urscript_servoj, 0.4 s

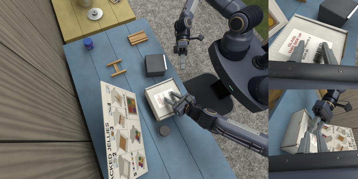R joints 83 75 83 126 -45 27 53, 419 -132 164, 40 87 -30, 40 13 91, 14. L joints 28 64 48 100 -32 15 128, 531 -30 98, 26 -78 -57, -95 -31 -1, 40. Torso joints 517. Base. Camera 786 106 861, -12 -31 -94, -92 40 -1
servoj([1.4489, 1.3144, 1.4409, 2.1942, -0.7917, 0.4792, 0.9166]) # right
rq_move(222) # right
servoj([0.4897, 1.1122, 0.8394, 1.7433, -0.5565, 0.2559, 2.2280]) # left
rq_move(163) # left
set_torso([0.517])
set_base([0.000, 0.000, 0.0000])

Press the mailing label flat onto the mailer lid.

servoj([1.4623, 1.3274, 1.4784, 2.1754, -0.7566, 0.5520, 0.8889]) # right
servoj([0.4937, 1.1256, 0.8303, 1.7479, -0.5598, 0.2449, 2.2185]) # left
set_base([0.000, 0.000, -0.0004])
